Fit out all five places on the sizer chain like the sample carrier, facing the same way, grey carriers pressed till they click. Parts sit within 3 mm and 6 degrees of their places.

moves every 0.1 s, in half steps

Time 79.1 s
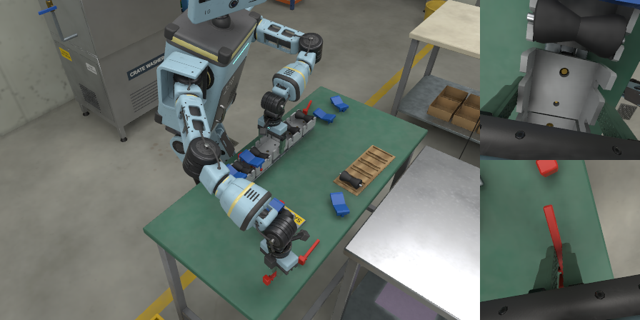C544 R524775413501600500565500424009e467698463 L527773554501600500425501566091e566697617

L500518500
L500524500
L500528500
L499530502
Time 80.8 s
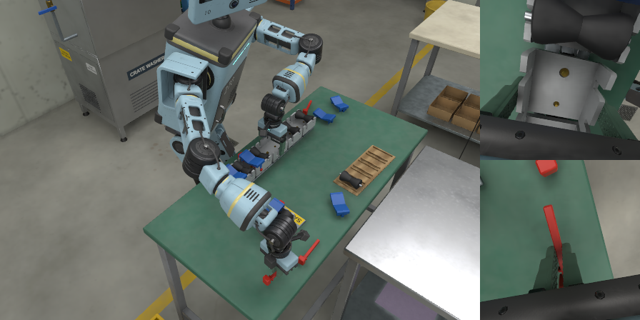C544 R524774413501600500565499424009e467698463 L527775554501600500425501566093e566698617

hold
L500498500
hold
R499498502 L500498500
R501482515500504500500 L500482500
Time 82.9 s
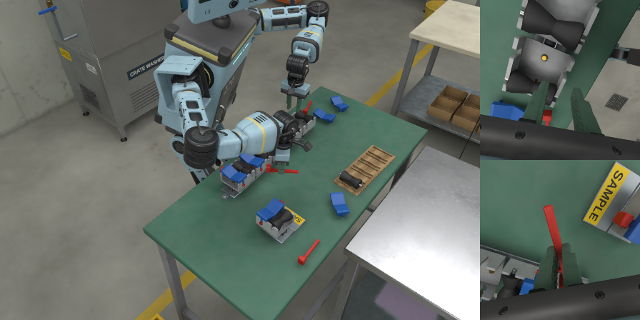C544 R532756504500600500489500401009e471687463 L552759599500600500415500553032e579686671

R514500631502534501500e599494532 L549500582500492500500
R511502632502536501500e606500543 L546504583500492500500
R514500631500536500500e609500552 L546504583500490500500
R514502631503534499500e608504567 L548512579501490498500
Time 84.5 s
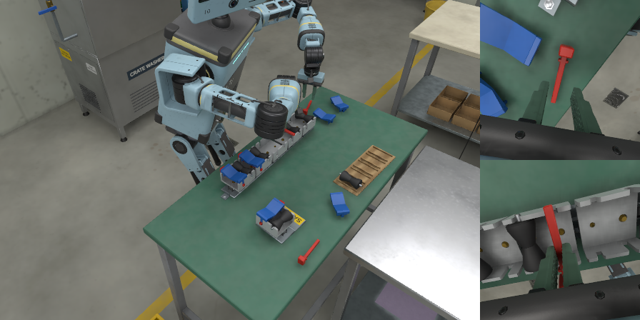C544 R539763572500600501434501425009e520692497 L574771637500600501408500540032e565691708

R498518499 L500542500
R500516500 L501548498
R500510500 L500548500e506516489
L500544500e505512491
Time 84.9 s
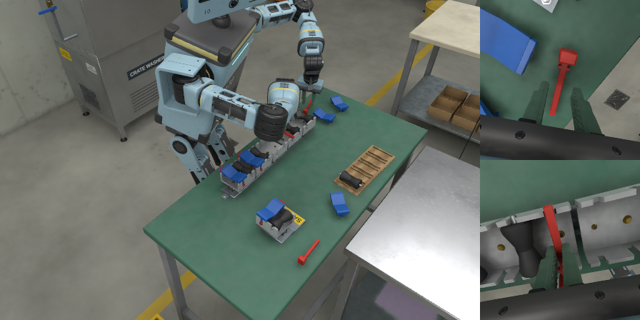C544 R538766572501600501434501425009e520694497 L574780637500600502408500540032e567695706

L500532500
L500522500
L500510500
hold
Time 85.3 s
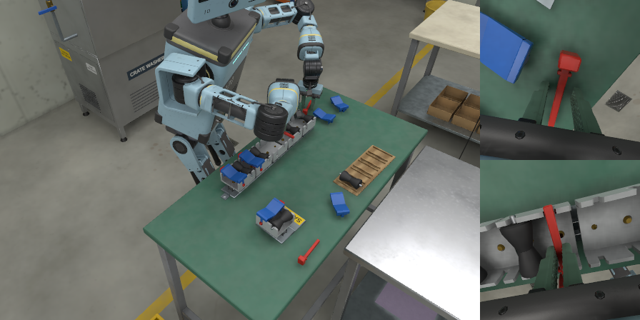C544 R538766572501600501434501425009e520694497 L574786637500600502408500540032e567697705

hold
R500516500
R500530500
R500532500
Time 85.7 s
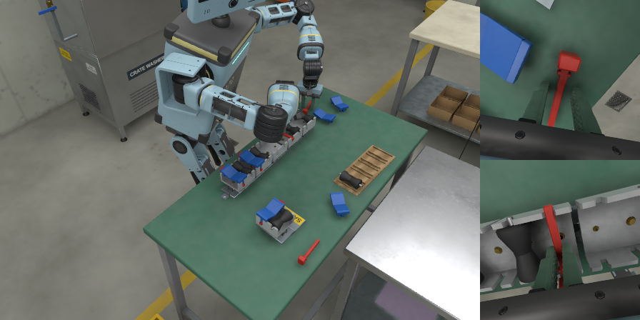C544 R538769572500600501434501425009e520696498 L574786637500600502408500540032e567697705

R502524501
R500514500
hold
hold
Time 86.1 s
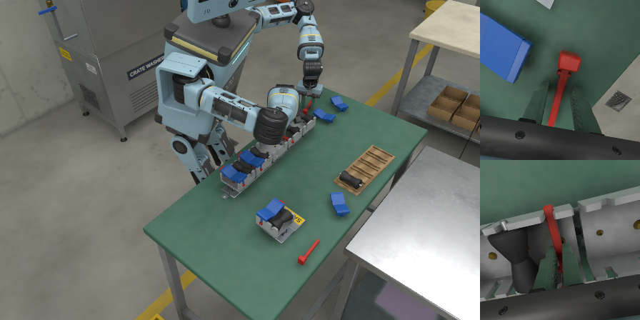C544 R538772572501600501434501425009e520698498 L574786637501600502408500540032e567697705

R500500500500498500512 L500500500499500502468
hold
hold
hold
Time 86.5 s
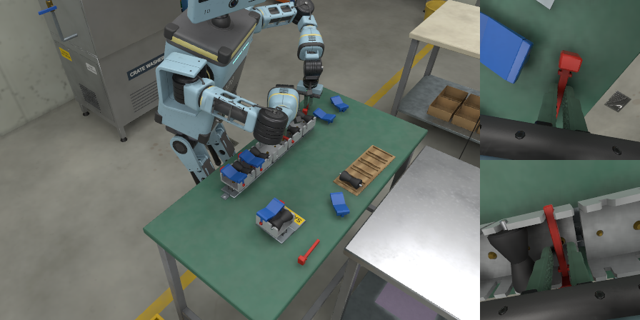C544 R538772572501600501435501424021e520698498 L574786637500600501408499540009e567697705

hold
hold
R500490500 L499490497500502500500
R500472500 L498472493500506500500
R501450498 L494444483498520499500
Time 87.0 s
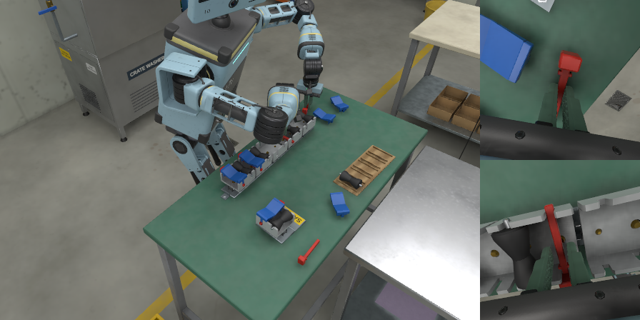C544 R539770572501600501435502424021e520697498 L574783636500600501409499542009e567696705

R504432495e498454493 L486414467498540499500
R517438483500502500521 L479400454500556500500
R538464465 L476404442503570499500e525448456
R562486442 L474426437500576500500e526454441
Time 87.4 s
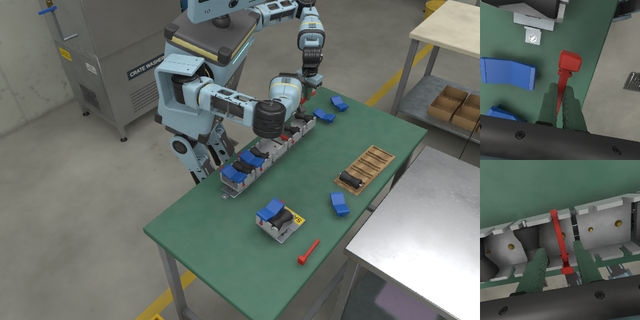C544 R542758568501600501434502425042e518689495 L570763627501600501432500573009e570687700

R584496422498502499500 L473458435500578500500
R596500412498504499500 L473484435500578500500
R599502409 L473496435500578500500
R600502407500502500500e494502493 L472500437500576500500
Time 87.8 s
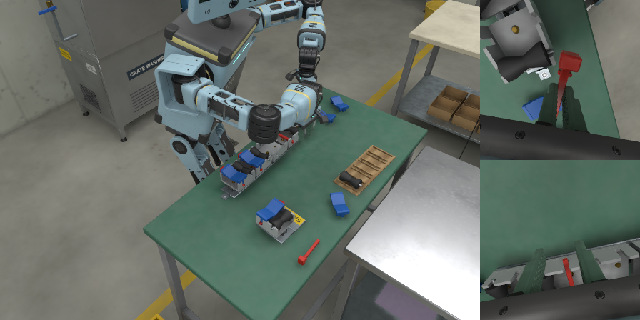C544 R562757550501600501433501426042e514690490 L564758613501600501483499599009e576683686

R601504405e503502503 L475500435498576499500
R600512407498502499500e512510513 L475502435498578499500e513494428
R599526409498504499500e521522525 L472506437500578500500e510498427
R593534415e527528536 L476510444500568500500e507504434
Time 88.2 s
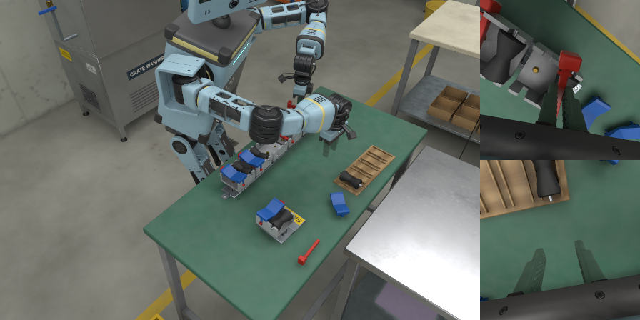C544 R583760530500600500431500427042e516692492 L559758599501600500539499592009e579682670

R582538426499502497500e530530545 L482516457500552500500e503508452
R569538438e532532552 L487520472499538502500
R553526455e527524548 L494516483498522499500
R534520472e522518538 L496512492498510499500
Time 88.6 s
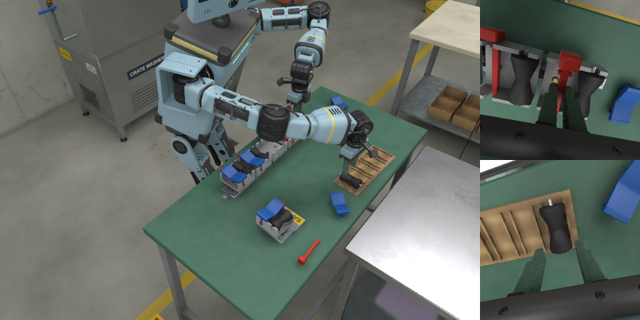C544 R598767516500600501431501428042e522698502 L556762592501600500565499576009e579684661

R519510488 L499506497
R505504498498502499500
L500500500
R500500500
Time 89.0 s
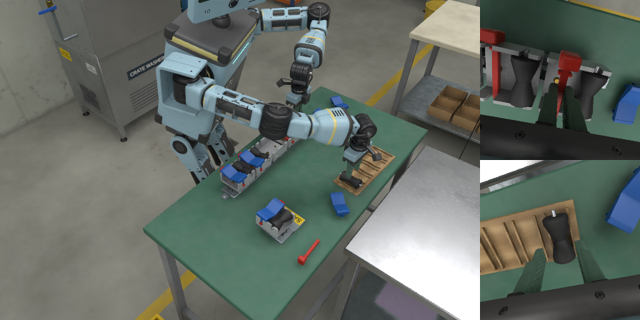C544 R600768514501600500430500428042e524699505 L556763591501600500566500575009e579685661

hold
hold
R500510500 L500508500
R500522500 L500516500503500499500
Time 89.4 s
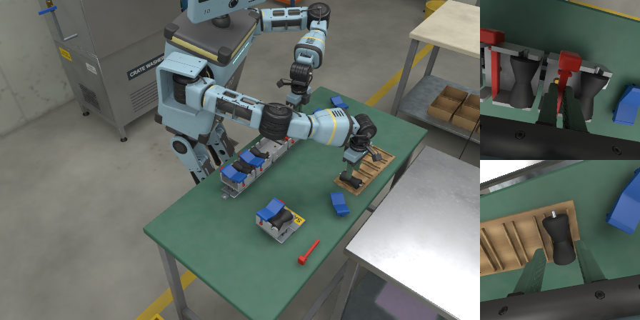C544 R600770514501600500430500428042e524700506 L556764592501600500566500575009e579685661

R500534500 L500520500
R502536501 L500516500
R500536500 L500510500
R500532500
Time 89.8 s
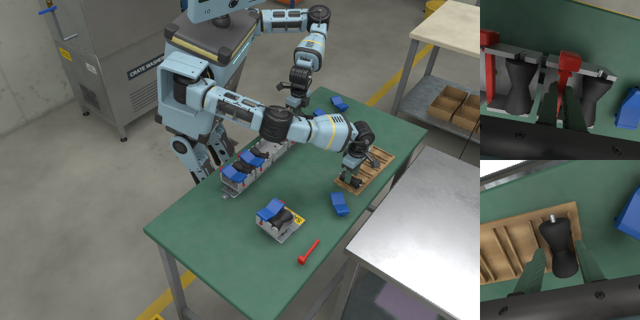C544 R600777514501600500430500429042e525704508 L556767591501600501566499575009e579687660

R500524500 L500500500
R500518500
hold
R500502500
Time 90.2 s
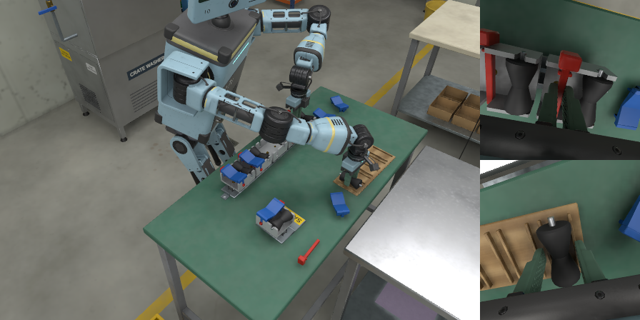C544 R600780514501600500430500428042e525706509 L556767591501600501566499575009e579687660

hold
hold
L500516500
L500530500
L500532500
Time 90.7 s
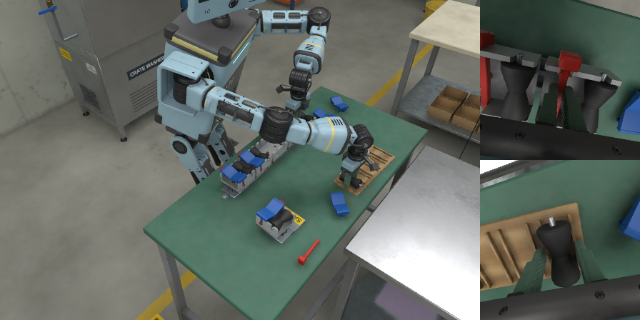C544 R600780514501600500430500428042e525706509 L555771592501600501566499575009e579689659

L500522500
L500514500
R500500500
L500500500
hold
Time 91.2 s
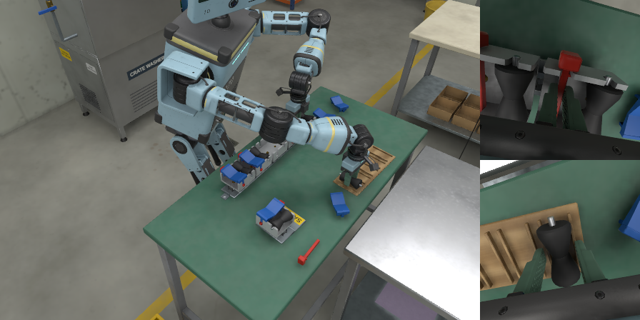C544 R600780514501600500430500429042e525706509 L555773592501600501566499575009e579691659

R500500500502500501479 L500500500500500500512
hold
hold
hold
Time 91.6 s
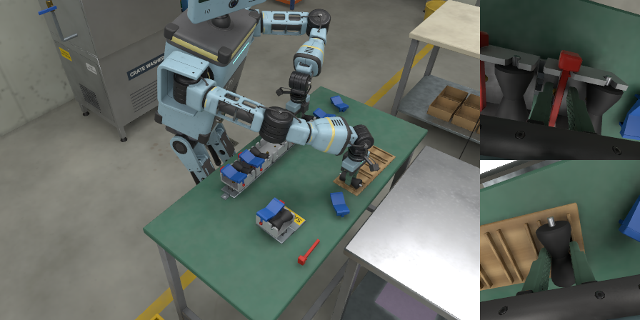C544 R600780514501600501430501429027e525706510 L555773591501600501566499575021e579691659

R499498502 L500498500
R499482502500500500493 L500482500
R497460503500500500504 L500462500
R484432509 L501444503500498500500
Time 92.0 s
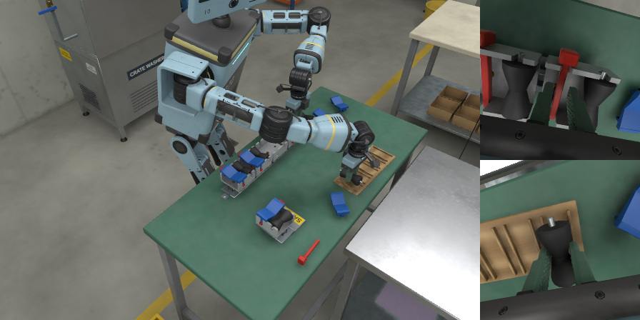C544 R600774515501600500430501428027e524704507 L556768591501600501566499575021e579689660

R467414520e474440437 L504438506500496500540e499458515
R448416532500498500500e465438432 L516450514500492500540
R429434544e459452436 L531474526500484500540
R417452553500498500500e459464444 L548490539500476500540
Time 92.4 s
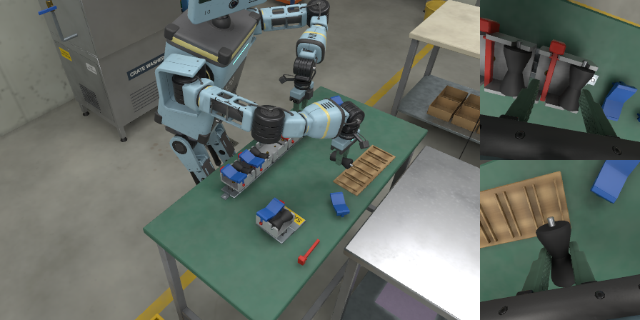C544 R587759523501600500431501428027e517693494 L560759595501600501559499581064e579683665

R407472562502498501500e460474453 L567498556500464500540
R396490569e463484461 L583500571500454500539
R390500573501498503500e471492468 L591502578500450500500
R390502573501496503500e479494477 L591500578500450500500
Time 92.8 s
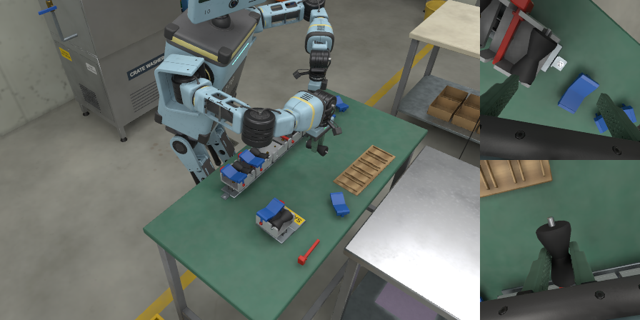C544 R566757537501600500432501426027e509689485 L578759611501600501529499596110e577683682

R390502573 L591502578502452501500
R391498571500498500500 L593508577502452501500
R391504571500496500500 L591524578500450500500
R399508567e508502507 L590534575501452498500e484516537
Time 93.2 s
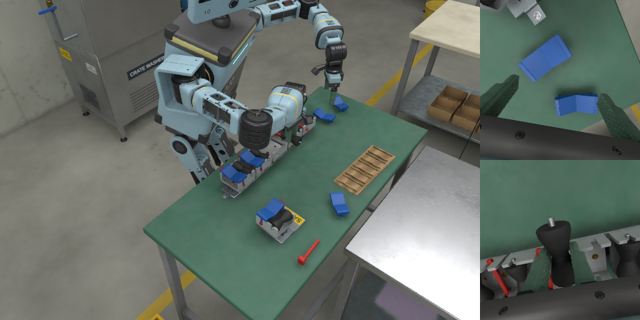C544 R543757552502600500434501425027e507688483 L597762628500600501492499600110e572685696

R416514556501498503500e514504514 L585540571501454498500e489514524
R438518541 L574540561500460500500
R464518523 L552532545500472500500
R484510509 L532518524501484498500
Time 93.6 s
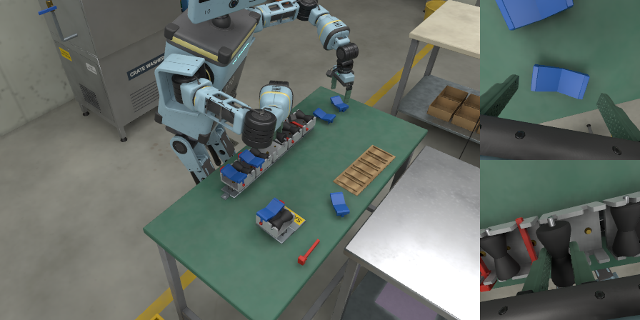C544 R532760559501600500434501424027e510690485 L610769639499600501469498595110e571689699

R495504502 L514506509501494498500
hold
hold
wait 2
R502502501 L498510499
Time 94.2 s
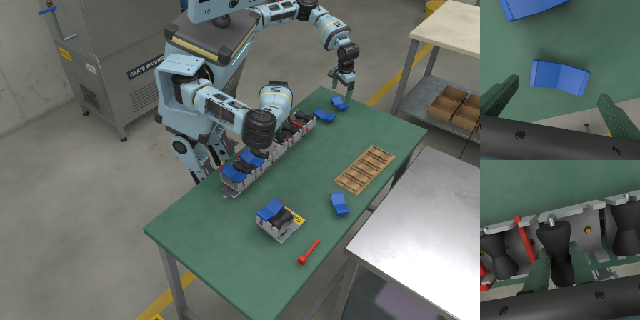C544 R531761559501600501434501424027e510691486 L611770640500600502466498594110e571689699

R502506501500498500500 L499520497
R502518501 L501530498
R500526500 L501534498
R500530500 L500536500
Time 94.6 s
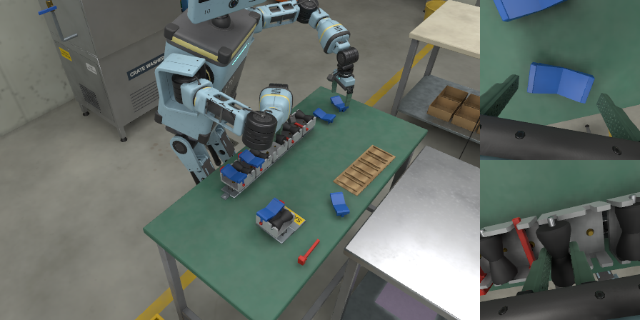C544 R531764560501600501435501424027e511693486 L611776640500600502466498594110e571692698

R500526500 L500532500
R499524502 L500524500
R499522502 L499514502
R500512500 L500506500
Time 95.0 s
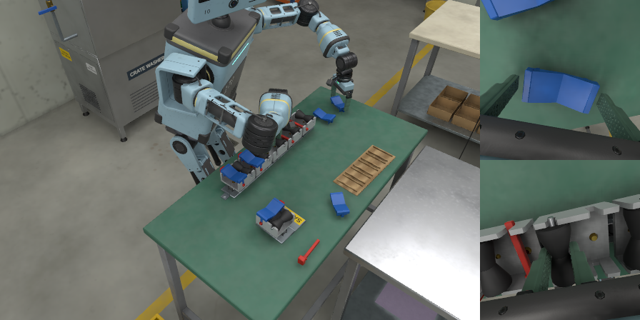C544 R531770560501600501435501424027e511697487 L611781640500600502466498594110e572695697

hold
hold
R500500500
R500502500500500500511 L500500500500500500478
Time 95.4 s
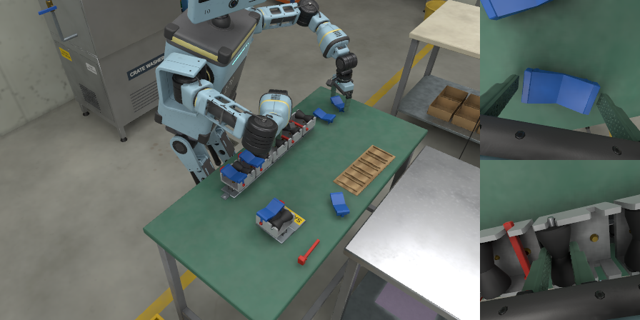C544 R531770560501600501435501424027e511697486 L611781640500600502466498594110e572695697

hold
hold
hold
R500496500 L500498500
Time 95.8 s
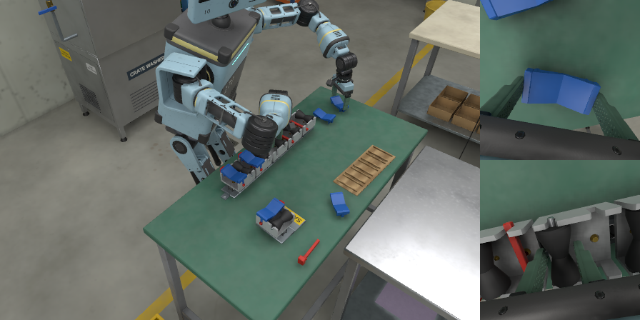C544 R531770560501600501435501424038e511697486 L611781640500600502466498594093e572695697

R500480500 L495482496500498500494e499486502
R501462498 L489460490e499474504
R499444496 L479426477500496500500
R500440489500496500494 L467406469500494500500
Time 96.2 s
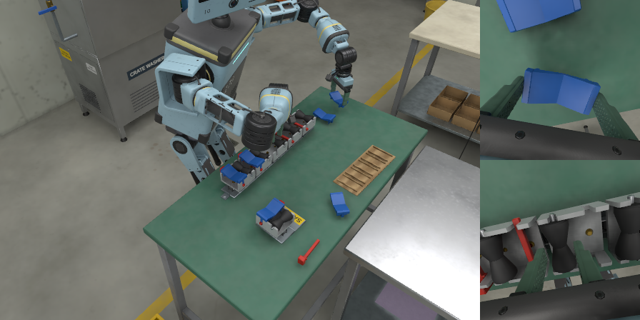C544 R531763559501600501435501424038e510693485 L609773638500600502465499593093e571690698

R507456464500486500500e474464473 L456400458500490500500
R511482436500476500500 L444412450499488502500
R516496404500464500500 L439442439499488502500e509468476
R520500382500456500500 L436472436500488500500
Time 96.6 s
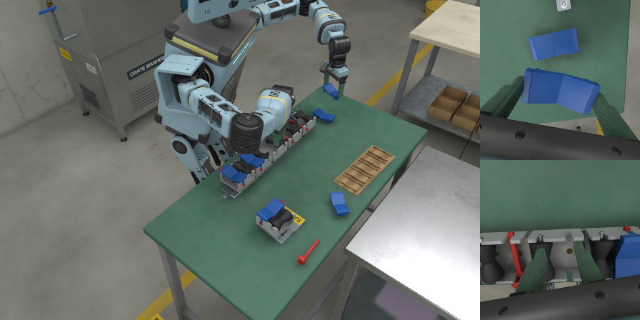C544 R534757543501600501453501412033e500687477 L596754625500600501456499590093e572682697

R523502372498452499500 L436492436502488501500
R521502372498450499500 L435498438500488500500
R522500370498450499500e423494466 L435500438499486502500
R522500370498450499500e433494473 L434500435499486502500
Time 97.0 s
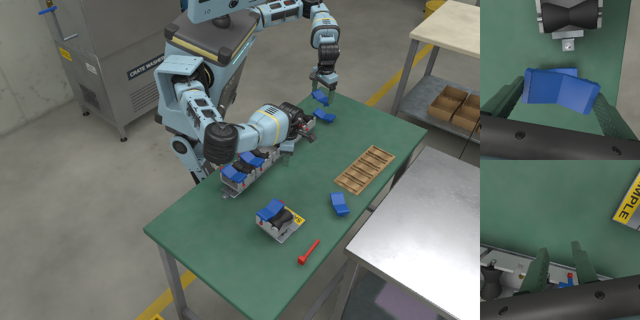C544 R539757515501600500487500401032e482687467 L583754611500600501447499585093e575681687

R524498370498450499500e445498482 L434500435500486500500e516490438
R522500370500450500500e456502486 L436500436500488500500e513490435
R521500372500450500500e465502491 L438498437500488500500e511494434
R521502372498450499500e479504494 L435502438499486502500e509500429
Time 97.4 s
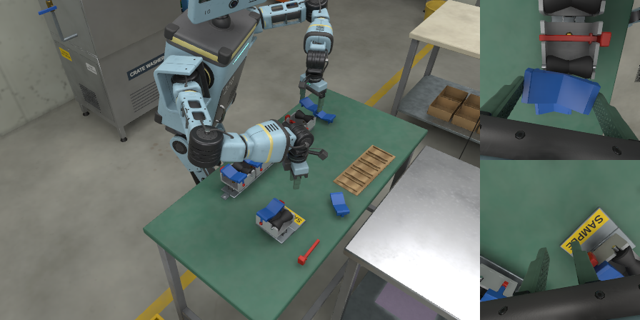C544 R544757487501600501523500403032e471687463 L569754598501600501439499580093e578680673

R523500372498450499500e490502498 L435500438498486499500e505498427
R524500370498450499500 L435500438500488500500e502498424
R523502372498450499500 L434500435500488500500e497498420
R523510374498450499500 L435502438499486502500e493502419
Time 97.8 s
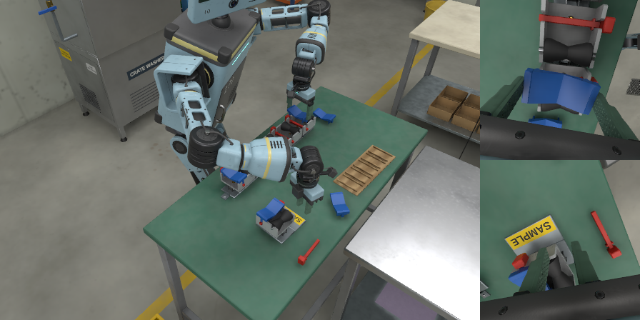C544 R549757459501600500556500417032e471688463 L555754584501600501432500573093e579679656

R522522380498454499500 L439502439498488499500
R520534392498458499500 L441506445500488500500
R515540423498468499500 L451512452500490500500
R511544453498480499500 L462520465499492502500
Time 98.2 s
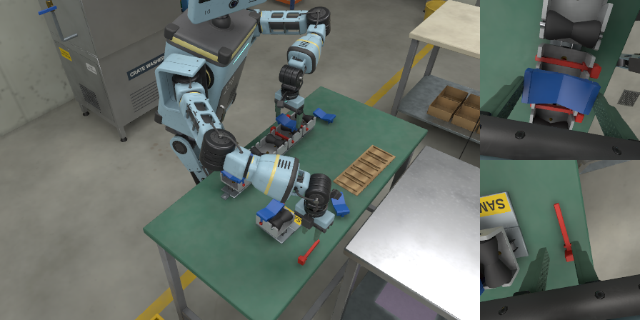C544 R552765439501600500576500434032e479693466 L543756572501600501426500567093e576681640

R508536479 L475518476
R504522495 L484512486498498499500
R504508501500498500500
L498502499
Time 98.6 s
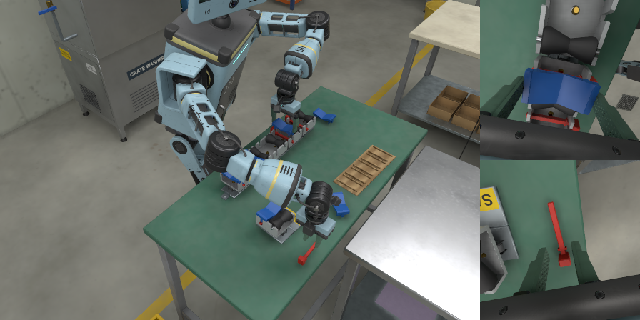C544 R553768437501600500577499437032e483696467 L540758570501600500425501566093e575683635

hold
R499502502
hold
R498502499 L500500500
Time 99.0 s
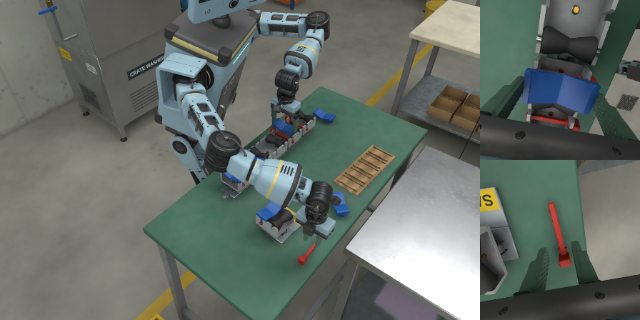C544 R553769438501600500577499437032e483696467 L540758570501600500425501566093e575683635

R498514499 L500506500502498501500
R496528499498500499500 L500512500
R498542499 L500518500
R498546499 L500520500
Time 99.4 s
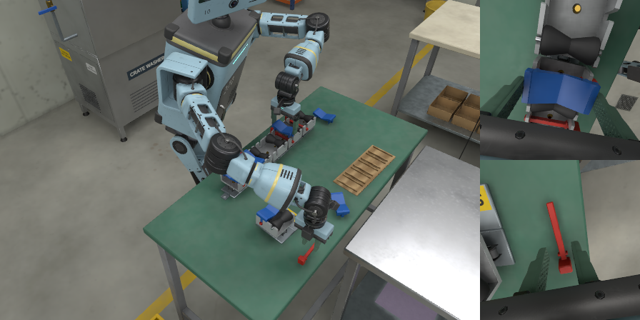C544 R552775437501600499577499437032e483698468 L540761570501600501424500565093e575684635

R500548500 L500520500
R500544500 L500520500e498504495
R500534500 L500518500
R500522500 L500514500
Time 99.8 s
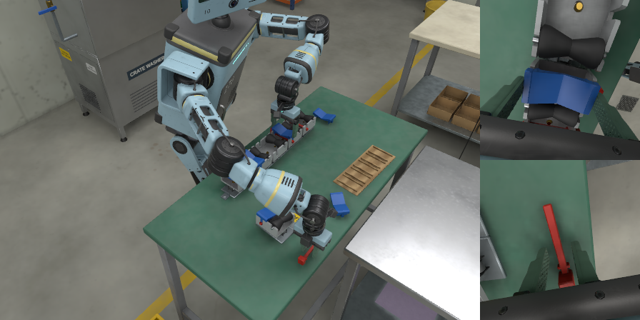C544 R552784437501600499577499437032e485703469 L541765570501600501424500566093e575686634

L500508500
R500502500
hold
hold
R500500500500500500468 L500500500500500500511
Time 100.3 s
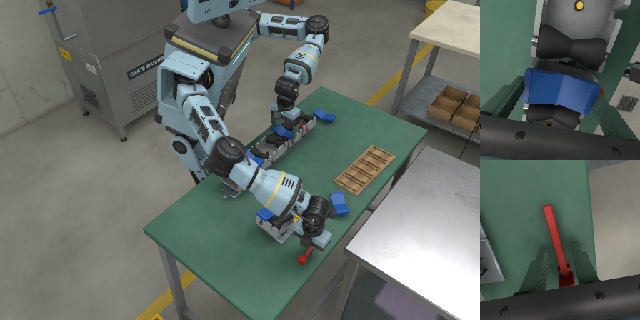C544 R552785437501600499577499437032e485704469 L540766570501600501424500565093e575686634

hold
hold
hold
R500496500 L499498502
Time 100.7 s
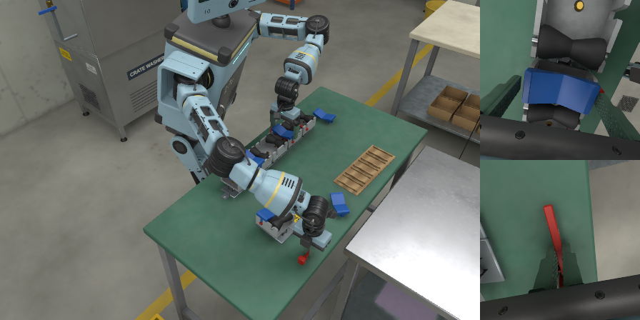C544 R552785437501600499577499437009e485704469 L540766570501600501424500565104e575686634

R500482500e499484496 L503484503
R501460504500502500500 L506468507500500500506
R496428524500510500500 L514460514
R488406545500518500500 L524466522
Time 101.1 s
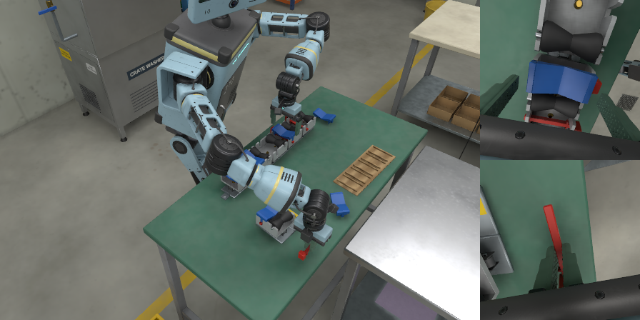C544 R552776439501600499575498434009e482698467 L542760571501600501424500566110e575683636

R481400570500528500500 L533480531
R475410591501536503500e445450482 L539492538
R472436607501542503500 L549500546
R470464617502546501500 L556500550
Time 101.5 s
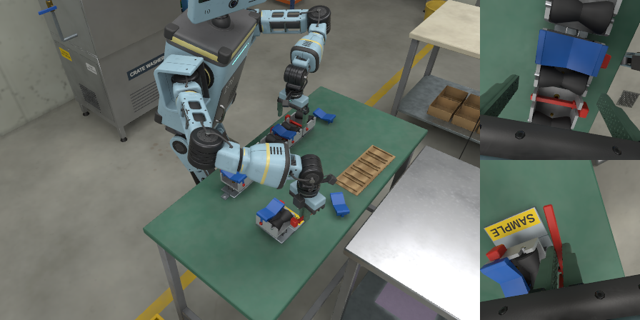C544 R548759454501600498560498420009e470688463 L549758578501600501424500566110e578682647

R469486621502548501500 L559500554e507494569
R469494621502548501500 L559500555500498500500e504492570
R469500621502548501500 L559500555e501496566
R469502621502548501500 L559500554e499500566
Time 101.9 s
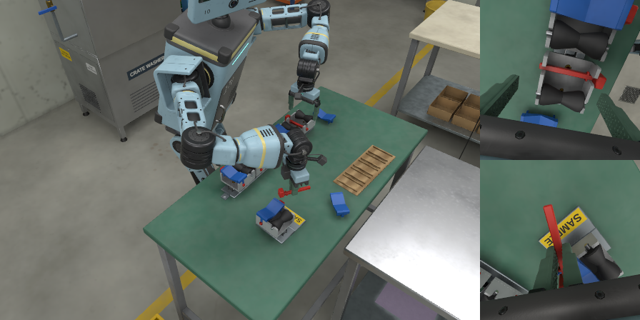C544 R540756483501600499525498403009e466687462 L563758591500600501424500565110e579681663

R469500621502548501500 L559498554e496498563
R469502621502548501500 L557502555
R469502621502548501500e539496510 L557504553500498500500
R469500619502548501500e550492514 L559506554
